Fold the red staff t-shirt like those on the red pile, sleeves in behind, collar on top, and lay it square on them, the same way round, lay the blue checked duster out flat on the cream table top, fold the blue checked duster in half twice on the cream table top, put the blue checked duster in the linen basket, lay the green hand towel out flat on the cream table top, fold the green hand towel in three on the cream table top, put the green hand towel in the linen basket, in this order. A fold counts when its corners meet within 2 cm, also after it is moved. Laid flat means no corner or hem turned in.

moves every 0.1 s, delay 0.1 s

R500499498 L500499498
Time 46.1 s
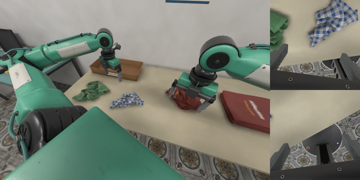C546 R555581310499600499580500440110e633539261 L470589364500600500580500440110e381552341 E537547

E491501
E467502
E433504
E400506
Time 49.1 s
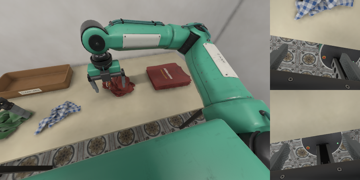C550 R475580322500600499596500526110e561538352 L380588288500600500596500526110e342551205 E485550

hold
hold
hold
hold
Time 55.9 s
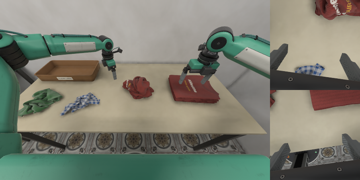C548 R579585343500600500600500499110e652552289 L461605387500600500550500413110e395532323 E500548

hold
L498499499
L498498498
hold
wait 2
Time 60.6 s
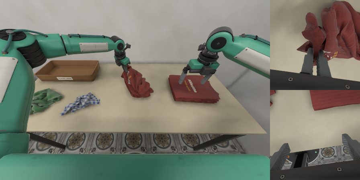C548 R579586343500600500600500499110e652552288 L486603397516597516571500429008e407533329 E500548

L507449497505500495500e495483493
L508450497505501494500e495482492
L508450497506501493500e495483492
L508449497507500493500e493485491
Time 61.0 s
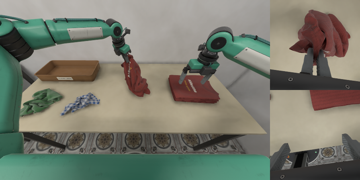C548 R579586343500600500600500499110e652552288 L490581396524594524570500429008e404524325 E500548

L508449496508500492500e493486491
L509449496508500491500e493487491
L509449497508500491500e494488491
L508449497508500491500e496488492
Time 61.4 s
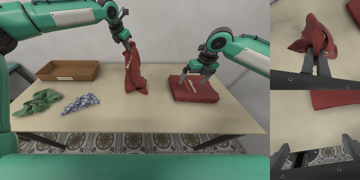C548 R579586343500600500600500499110e652552289 L494560395535587534570500429008e401517321 E500548

L509448497509500491500e496489492
L509448496509500491500e497489493
L509448496508500491500e499489493
L507448496508500491500e500490494
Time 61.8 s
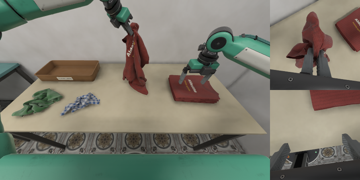C548 R579586344500600500600500499110e652552289 L498538394545577545570500429008e398511316 E500548

L507448496509500492500e500491494
L505448496509500492500e500490494
L504448496508500492500e501490494
L503447495507500491500e502490494
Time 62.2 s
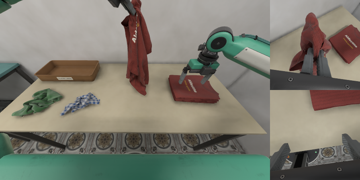C548 R579586344500600500600500499110e652552289 L501516393553565554570501429008e398506313 E500548

L503448494507500492500e503491495
L501448495508500493500e503491495
L500448495508500493500e504490495
L500447494507500492500e505490495
